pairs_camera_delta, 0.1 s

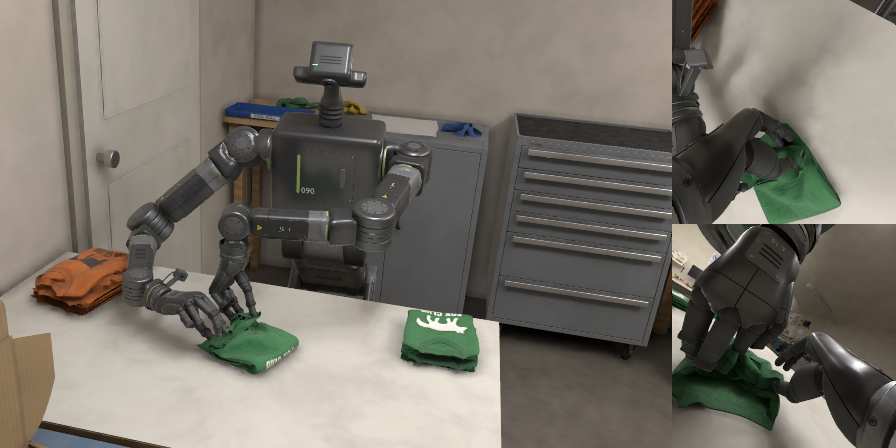R -263 236 1459, 62 78 -10, 56 -52 -65, 23, tips 15 30 126, 25 67 128, 7 68 127, -10 42 60, -21 40 55. L -207 203 1550, 45 89 4, 78 -37 -51, 23, tips 15 -30 126, 26 -68 128, 6 -68 127, -10 -40 60, -21 -40 55. Base. Camera 1590, 7 -93 -37

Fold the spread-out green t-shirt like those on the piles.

R: position x=+0 y=+0 z=+0 grip=+62 thumb thumb_x=+0 thumb_y=-35 thumb_z=-1 index index_x=-1 index_y=+28 index_z=-2 middle middle_x=-1 middle_y=+28 middle_z=-2 ring ring_x=+0 ring_y=-1 ring_z=+3 little little_x=+1 little_y=-1 little_z=+2 | L: grip=+63 thumb thumb_x=+0 thumb_y=+35 thumb_z=-2 index index_x=-1 index_y=-28 index_z=-3 middle middle_x=+0 middle_y=-29 middle_z=-1 ring ring_x=+0 ring_y=+0 ring_z=+5 little little_x=+0 little_y=+0 little_z=+2 | base forward=+0 left=+0 turn_left=+0.0
